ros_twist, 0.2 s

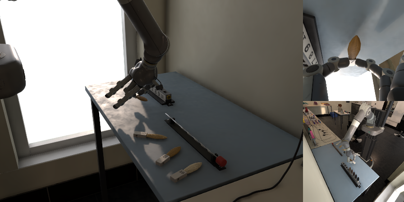R 597 228 44, -12 48 -87, -98 -21 1, 13, tips 0 -22 158, 30 125 157, 0 14 160, -30 126 155. Camera 130 -786 500, 43 81 -40, 88 -48 -2

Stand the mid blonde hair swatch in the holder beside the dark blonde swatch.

twist: {linear: {x: 0.009, y: -0.005, z: 0.082}, angular: {x: -0.27, y: -0.61, z: 0.27}}
gripper: {position: 0.000}
thumb: {thumb_x: 0.000, thumb_y: 0.000, thumb_z: 0.000}
index: {index_x: 0.000, index_y: 0.000, index_z: 0.000}
middle: {middle_x: 0.000, middle_y: 0.000, middle_z: 0.000}
ring: {ring_x: 0.000, ring_y: 0.000, ring_z: 0.000}
